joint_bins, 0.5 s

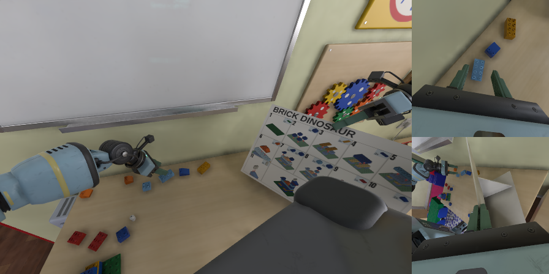R joints 145 117 -90 101 -54 98 -15, 289 -553 320, 43 59 -68, 32 -81 -50, 3. L joints 111 13 -107 72 -74 42 -25, 587 -42 81, 12 -51 -85, -97 -23 1, 51. Torso joints 427. Base. Camera 178 -40 565, 67 -36 -65, -47 -88 0

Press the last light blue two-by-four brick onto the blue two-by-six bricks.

128 128 128 128 128 128 128 0 119 125 127 120 126 124 123 119 128 128 128 128
